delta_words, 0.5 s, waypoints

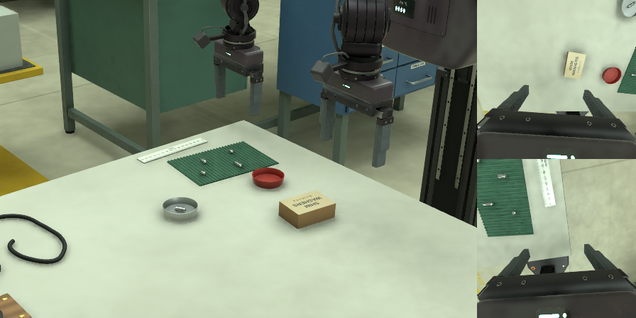R 12 603 1553, 0 100 0, -59 0 80, 110. L 196 526 1168, 0 100 0, -59 0 81, 110. Camera 670, 1 43 90, 100 -2 0

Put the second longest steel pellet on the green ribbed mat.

R down 13 L down 13 tipaway 0
